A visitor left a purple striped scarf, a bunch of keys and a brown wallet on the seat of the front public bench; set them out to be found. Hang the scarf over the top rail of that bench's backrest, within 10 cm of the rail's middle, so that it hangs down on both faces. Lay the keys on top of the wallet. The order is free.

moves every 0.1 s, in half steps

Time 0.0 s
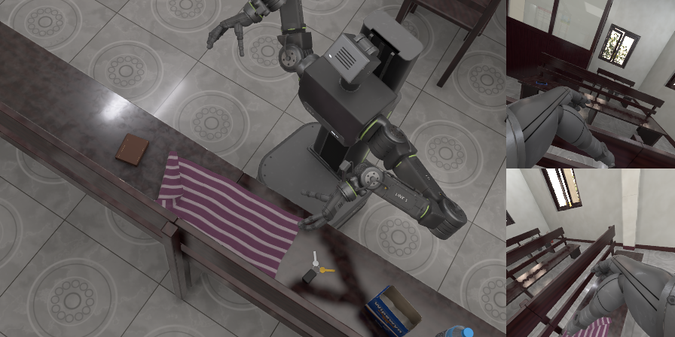C566 R504860507482562423405508529080t513490603i518589604m503590605r489590602l476588586e551867599 L560885394410543509513508599081t513510603i518411604m503411605r489410602l476412586e668902394

R502500501 L502498501
R498506499502496504500t500506501i500494501m500494500r500494500l500496502
R494516495504488511500t500511501i500489501m500488500r500488500l500491504
R489530492507480518500t500511501i500487501m500488500r500488500
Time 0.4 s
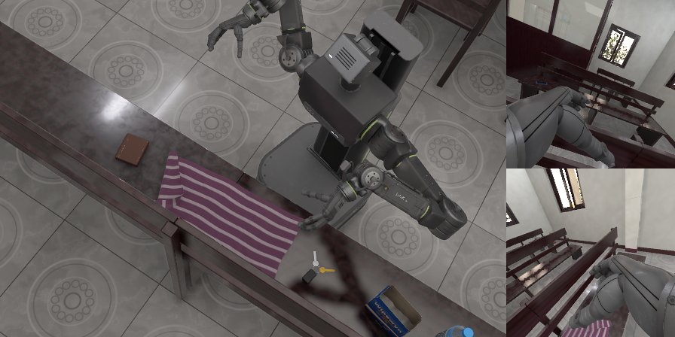C566 R504862506483562424403504525070t513498605i518580606m503581605r490581602l476582589e550868600 L561885394410543509513508599081t513510603i518411604m503411605r489410602l476412586e668902394

R484540488509474524500t500512500i500489500m500488500r500489500l500495503
R481548485511470528500t500504500i500499500m500499500r500495500l501495502
R481550483513466530500t501515500i500493500m500496500r500494500l501493502
R480552480514466531500t500503500i500497500m500496500
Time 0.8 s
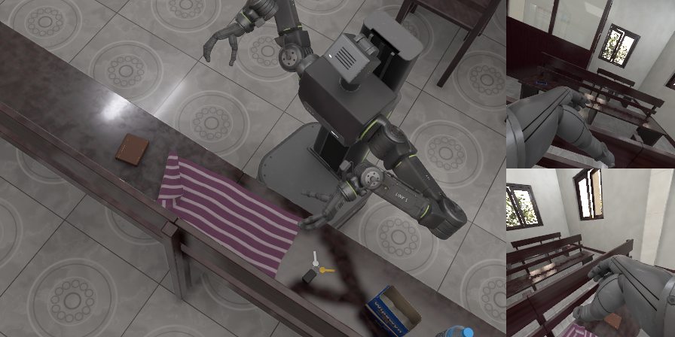C566 R500871503487565425401486505050t513510605i518572606m503574605r490572602l477574591e542876603 L560885394410543509513508599081t513510603i518411604m503411605r489410602l476412586e668902394

R479552481514466531500t500508500i500496500m500497500
R479552481513466532500t501519496i500490499m500492499
R482552481511466531500t500498500i500500499m500498500
R483552479513466530500i500502500
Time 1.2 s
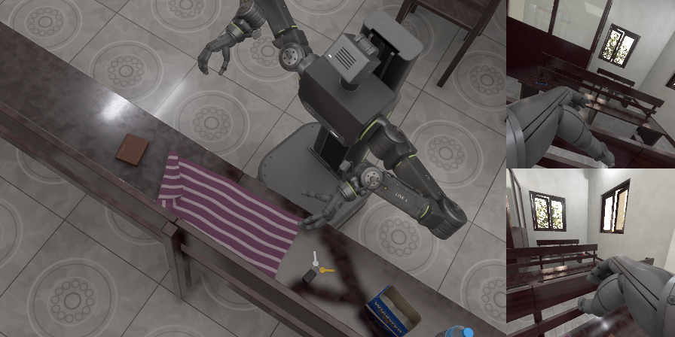C566 R496881499489569428407467483038t513517604i518567605m503568605r490571602l477572592e531888604 L560885394410543509513508599081t513510603i518411604m503411605r489410602l476412586e668902394

R486552479514466531500
R487552478514466531500m500501500e468552499
R488554476513466532500e484536501
R491552476513466532500
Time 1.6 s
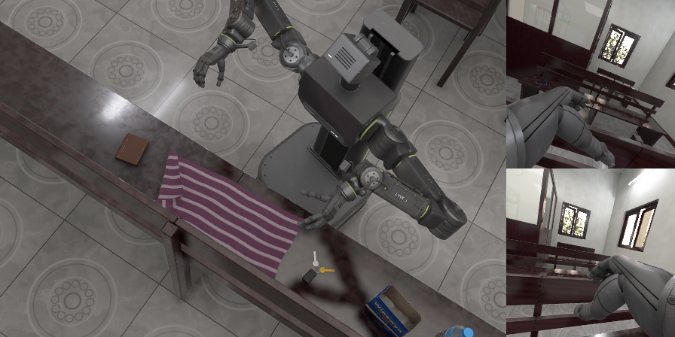C566 R493891495490573432421453460048t513509605i518570606m503570605r490571602l477572592e525898604 L560885394410543509513508599081t513510603i518411604m503411605r489410602l476412586e668902394

R492552474513466532500
R495554474514466531500 L502500501
R496554472513466530500
R499554469513466530500
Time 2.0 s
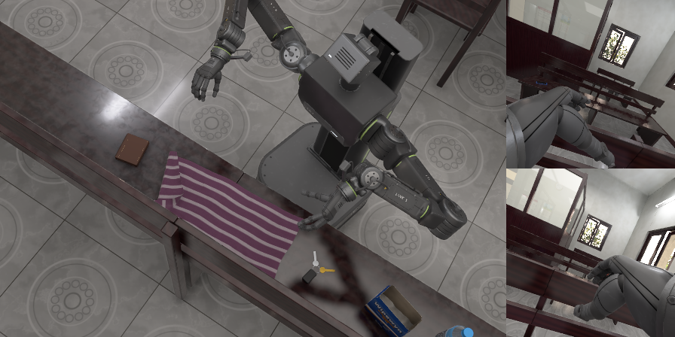C566 R492901490490576436442443441048t513509605i518570606m503570605r490571602l477572592e523900603 L560885394410543509513508599081t513510603i518411604m503411605r489410602l476412586e668902394

R503554467513466530500
R507554465514468531500
R512554461513468532500
R516556457513466532500
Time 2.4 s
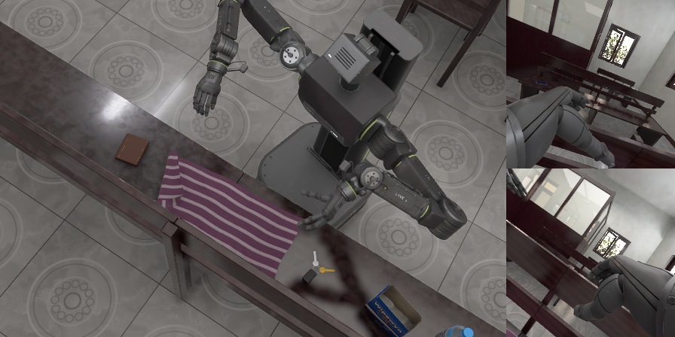C566 R493911483488579441468440427048t513509605i518570606m503570605r490571602l477572592e517904600 L560885394410543509513508599081t513510603i518411604m503411605r489410602l476412586e668902394

R521558453513466532500
R529558449513466530500
R538558443513466530500
R551558436513466530500
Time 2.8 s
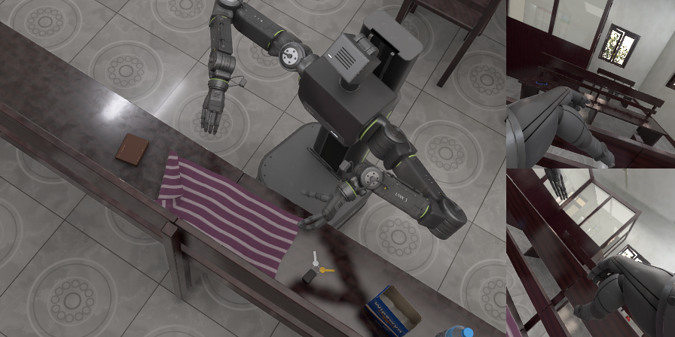C566 R498922473485581444496443418048t513509605i518570606m503570605r490571602l477572592e507916591 L560885394410543509513508599081t513510603i518411604m503411605r489410602l476412586e668902394

R563558427513466530500
R576556420513470530500
R589552417511472526500
R597548416509476522500
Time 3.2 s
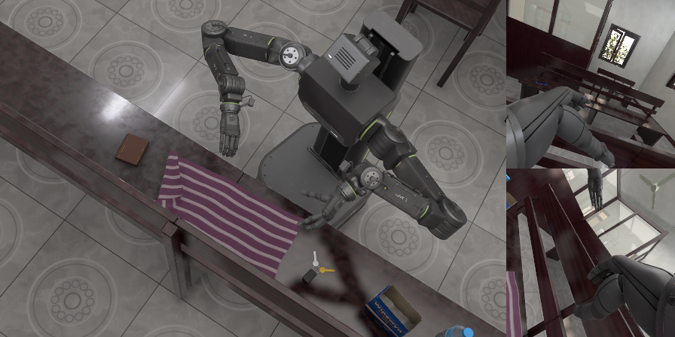C566 R512932459481583447521451416048t513509605i518570606m503570605r490571602l477572592e496933571 L560885394410543508513508599081t513510603i518411604m503411605r489410602l476412586e668902394

R603542415508480519500
R604538416508482516500
R607536416506484515500
R607536416505484514500
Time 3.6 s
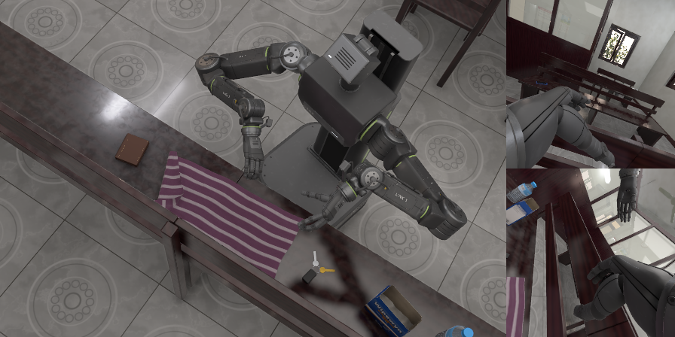C566 R530940443478583449535458416048t513509605i518570606m503570605r490571602l477572592e494944544 L560885394410543508513508599081t513510603i518411604m503411605r489410602l476412586e668902394

R607534416505484514500
R607534418505484514500
R607536418505484514500e543514372
R606536417505484514500
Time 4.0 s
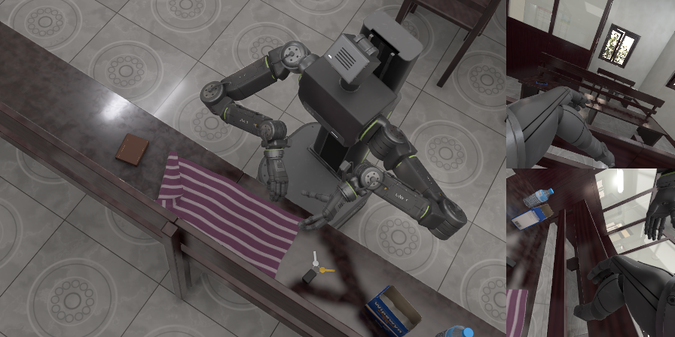C566 R549946428476583450546464419048t513509605i518570606m503570605r490571602l477572592e500949519 L561885394410543508513508599081t513510603i518411604m503411605r489410602l476412586e668902394

R606536417505484514500
R606536417505484514500e551478390
R606536417505484514500e554470396
R603536418506484512500e565474401
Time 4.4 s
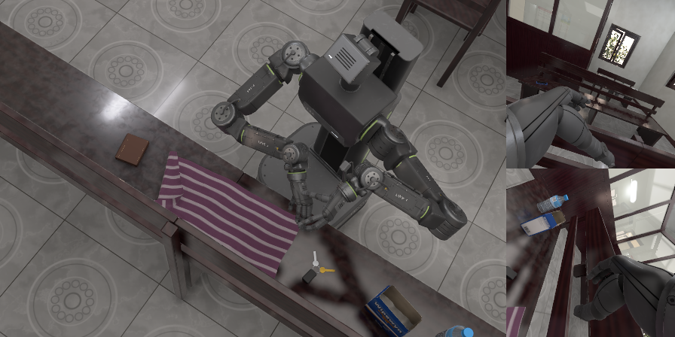C566 R569953412473582450557472423048t513509605i518570606m503570605r490571602l477572592e509947498 L561885394410543509513508599081t513510603i518411604m503411605r489410602l476412586e668901394

R603536418506484512500e571470406
R602536419504484511500e566442410
R598534421504486511500e567418412
R584530433503488510500e565426428
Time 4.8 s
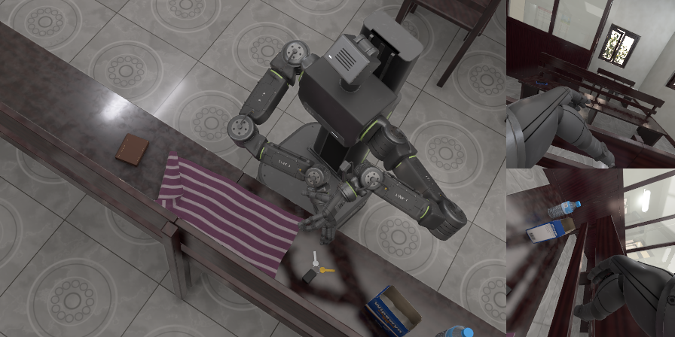C566 R587960397470582451566480428048t513509605i518570606m503570605r490571602l477572592e522937481 L561885394410543509513508599081t513510603i518411604m503411605r489410602l476412586e668902394

R566522447502490507500
R540512467502492504500
R518506483
R504500495
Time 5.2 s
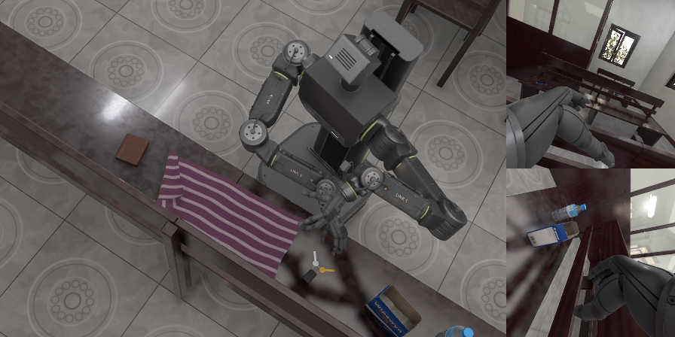C566 R594962391470582451570483430048t513509605i518570606m503570605r490571602l477572592e530932474 L561885394410543509513508599081t513510603i518411604m503411605r489410602l476412586e668901394

hold
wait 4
R498498503
hold
hold
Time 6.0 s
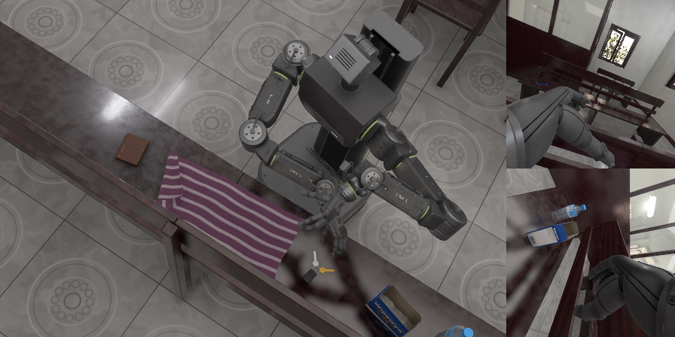C566 R594962391470582450570483430048t513509605i518570606m503570605r490571602l477572592e530932474 L561885394410543509513508599081t513510603i518411604m503411605r489410602l476412586e668901394

hold
R500498503
R500502503 L500504503
R500512503e501514498 L500514503e500516500
R500524503e501526498 L499524504e500528500
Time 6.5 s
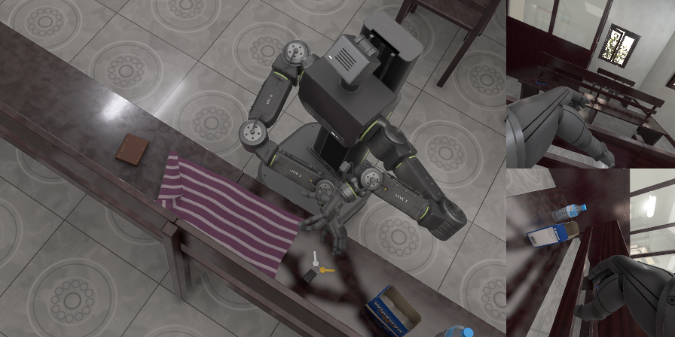C566 R594964392470582450570483430048t513509605i518570606m503570605r490571602l477572592e530932474 L561887394410543509513508599081t513510603i518411604m503411605r489410602l476412586e668902394

R500536503e501540498 L499536504e498540499
R500546503e501546498 L500544503e500548500
R500556503e503554500 L500556503e503554500
R500560503e502556501 L500558503e504554501
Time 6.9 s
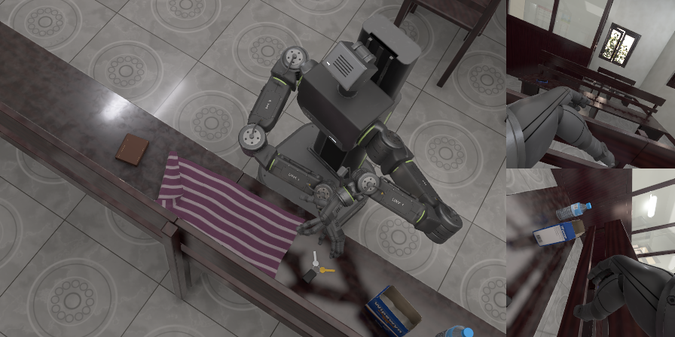C566 R594973392470582450570483430048t513509605i518570606m503570605r490571602l477572592e530940474 L561896394410543509513508599081t513510603i518411604m503411605r489410602l476412586e668910394

R500554503e502552501 L500554503e504552501
R500546503e501548498 L500546503e502548501
R500548503e501550498 L500548503e500550500
R500546503e501550498 L500546503e500550500
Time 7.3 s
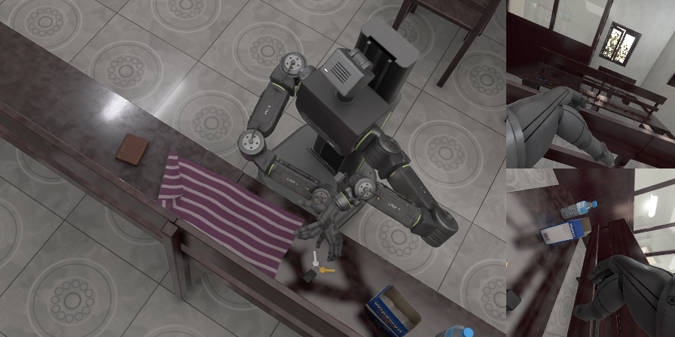C566 R594982392470582450570483430048t513509605i518570606m503570605r490571602l477572592e530950474 L561906394410543509513508599081t513510603i518411604m503411605r489410602l476412586e669919395

R499548502e501550498 L500548503e500552500
R499548502e501552498 L500548503e500552500
R499552502e501554498 L499550504e500554500
R502552501e503554500 L499552504e500554500
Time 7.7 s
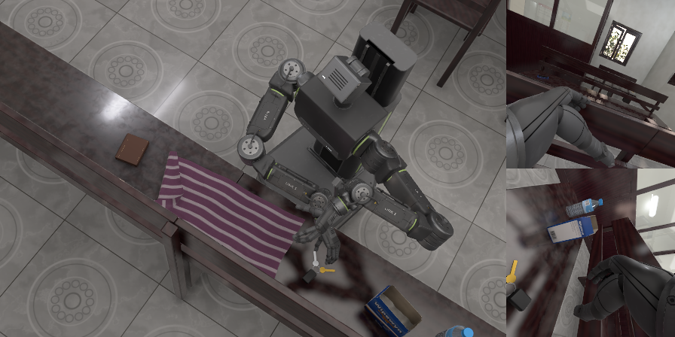C566 R594991392470582450570483430048t513509605i518570606m503570605r490571602l477572592e530959474 L561915394410543509513508599081t513510603i518411604m503411605r489410602l476412586e669929395

R502548501e501550498 L500550503e500552500
R500552503e503552500 L500552503e500554500
R500550503e500550500 L500548503e500552500
R500550503e500552500 L500548503e500552500
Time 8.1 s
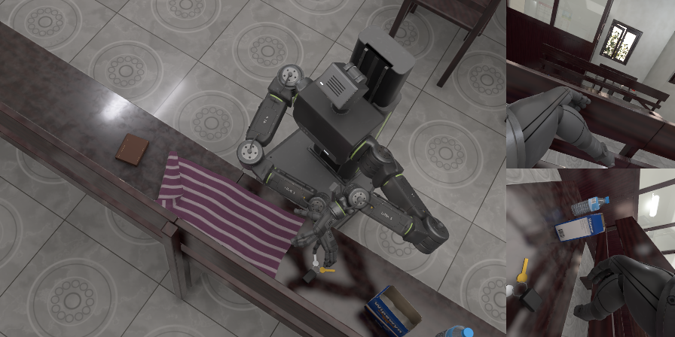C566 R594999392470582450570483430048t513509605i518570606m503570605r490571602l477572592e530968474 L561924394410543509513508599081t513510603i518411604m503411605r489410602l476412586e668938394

R500550503e501552498 L500550503e502554501
R500550503e501554498 L500552503e500554500
R499550502e501554498 L500552503e500554500
R499550502e501554498 L500552503e500554500
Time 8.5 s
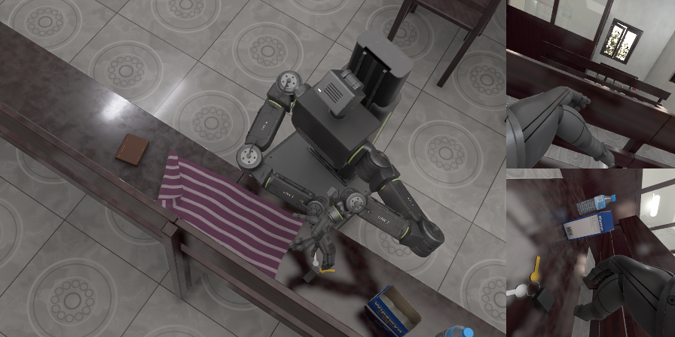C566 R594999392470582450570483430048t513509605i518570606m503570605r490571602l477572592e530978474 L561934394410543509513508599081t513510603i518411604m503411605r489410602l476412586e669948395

R499552502e501554498 L500552503e500554500
R502550501e501554498 L500550503e500554500
R502546501e501550498 L500544503e498552499
R502536501e501542498 L500536503e496546499
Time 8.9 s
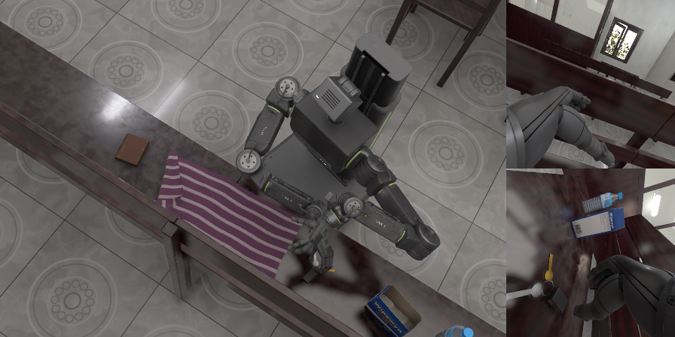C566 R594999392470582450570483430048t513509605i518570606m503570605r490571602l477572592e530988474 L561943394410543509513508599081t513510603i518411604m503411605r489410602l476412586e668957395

R499526502e501530498 L499526502e497534498
L499514502
hold
hold
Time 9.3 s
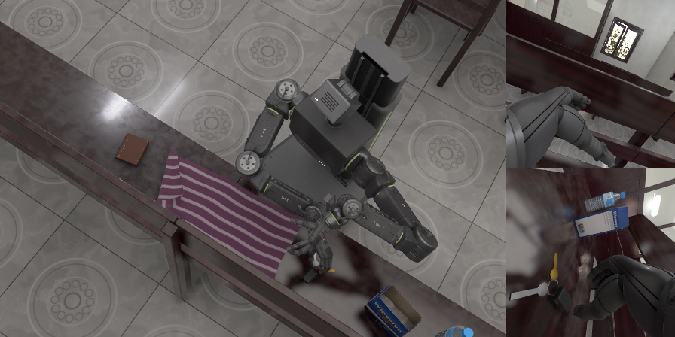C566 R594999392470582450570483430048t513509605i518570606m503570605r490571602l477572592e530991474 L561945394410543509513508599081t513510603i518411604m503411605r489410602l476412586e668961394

R496518495500502500500
R490536487 L500500503
R487550480500504500500
R486552479
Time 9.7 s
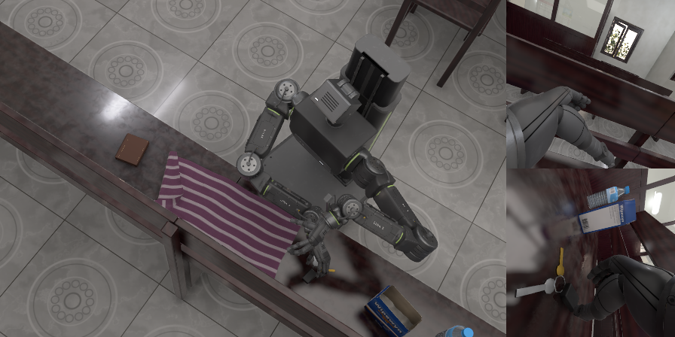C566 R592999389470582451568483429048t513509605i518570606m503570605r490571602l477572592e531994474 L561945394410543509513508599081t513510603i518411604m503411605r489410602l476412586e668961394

R487548480498502499500
R489542484e509532504
R491536488e511536506
R492528491e511534506
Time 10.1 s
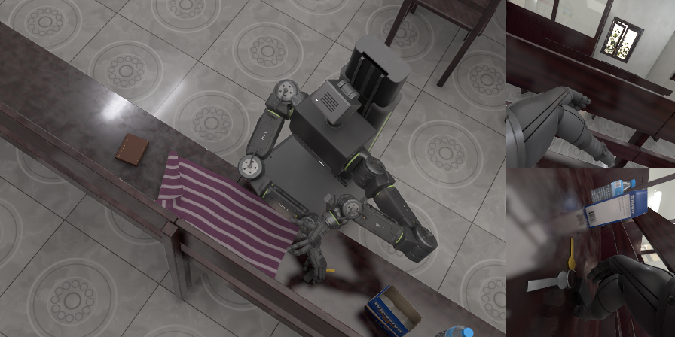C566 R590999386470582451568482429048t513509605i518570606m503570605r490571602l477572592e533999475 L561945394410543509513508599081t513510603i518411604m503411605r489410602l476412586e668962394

R495516496
hold
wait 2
Rt505498500
R497504500t505502500i500498500m500497500r500497500l500497500
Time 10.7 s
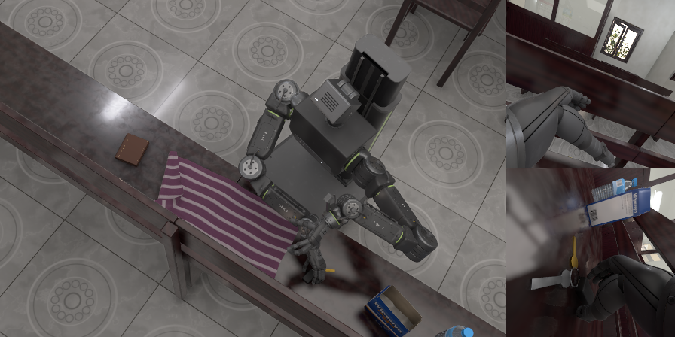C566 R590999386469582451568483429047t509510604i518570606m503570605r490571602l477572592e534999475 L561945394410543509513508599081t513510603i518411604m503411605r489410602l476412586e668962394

Rt504508500i500492500m500492500r500492500l500492500
Rt504512501i500489500m500488500r500488500l500489500
Ri500488500m500488500r500488500l500489500
Rt504511500i500494500m500495500r500495500l500494500
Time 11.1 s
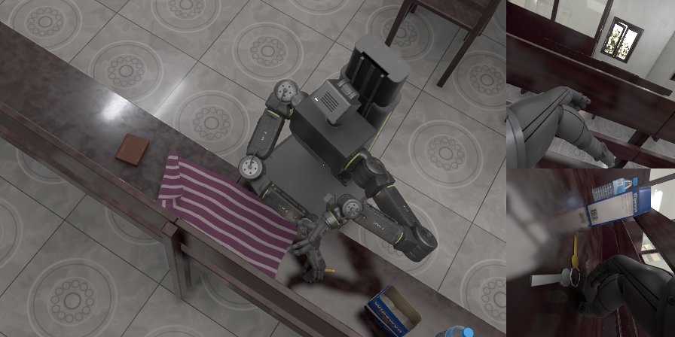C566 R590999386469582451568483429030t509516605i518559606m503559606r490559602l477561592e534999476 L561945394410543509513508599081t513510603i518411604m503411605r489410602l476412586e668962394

Rt504500500i500494500m500500499r500495500l500495500
Rt504512498i500495499m500497499r500495500l500495500
Rt505521494i500490497m500493498
R499500502t506529490i499487495m500491497
